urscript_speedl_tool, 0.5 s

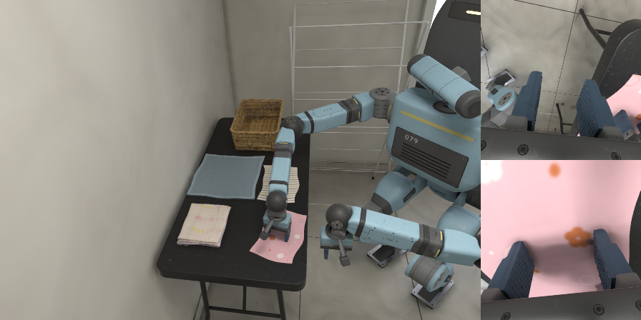R 52 1030 880, 0 100 0, -93 0 37, 65. L 223 938 708, -1 100 0, -99 -1 17, 40. Camera 1783, -5 60 80, 100 9 0

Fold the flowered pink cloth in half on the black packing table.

speedl(in_tool([-0.033, -0.070, 0.000, 0.00, 0.00, -0.33]), a=5) # right
rq_move(79) # right
speedl(in_tool([0.000, 0.000, 0.000, 0.00, 0.00, 0.00]), a=5) # left
rq_move(147) # left
